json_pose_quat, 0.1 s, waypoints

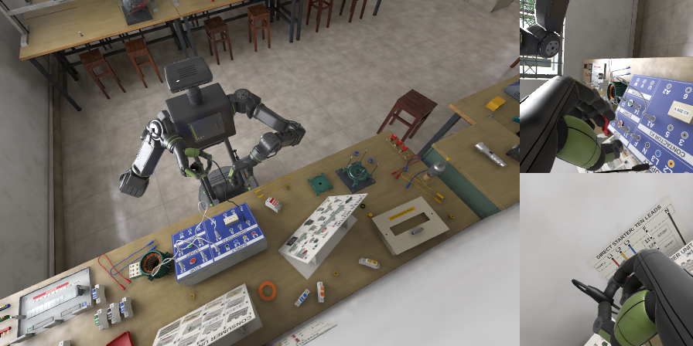R 518 -60 1403, 55 80 -24, 83 -56 0, 0, tips 18 36 106, 19 56 107, 6 45 63, -10 43 56, -22 42 51. L 468 28 1148, 47 -35 -81, 59 81 -1, 25, tips 15 -27 124, 21 -67 126, 4 -67 126, -13 -67 121, -27 -69 109. Base. Camera 942 -69 2018, -48 18 -86, 43 90 -4
{"right": {"position": [0.518, -0.060, 1.403], "rotation": [0.288, -0.696, -0.369, -0.545], "gripper": 0.000, "thumb": [0.018, 0.036, 0.106], "index": [0.019, 0.056, 0.107], "middle": [0.006, 0.045, 0.063], "ring": [-0.010, 0.043, 0.056], "little": [-0.022, 0.042, 0.051]}, "left": {"position": [0.468, 0.028, 1.148], "rotation": [0.292, 0.292, 0.905, -0.100], "gripper": 0.025, "thumb": [0.015, -0.027, 0.124], "index": [0.021, -0.067, 0.126], "middle": [0.004, -0.067, 0.126], "ring": [-0.013, -0.067, 0.121], "little": [-0.027, -0.069, 0.109]}, "base": [0.000, 0.000, 0.000]}

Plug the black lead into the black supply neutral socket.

{"right": {"position": [0.517, -0.060, 1.403], "thumb": [0.020, 0.046, 0.101], "index": [0.021, 0.047, 0.102], "middle": [0.006, 0.044, 0.064], "little": [-0.021, 0.042, 0.051]}, "left": {"position": [0.467, 0.028, 1.148], "rotation": [0.294, 0.293, 0.905, -0.097], "thumb": [0.015, -0.026, 0.124], "index": [0.021, -0.068, 0.126]}}
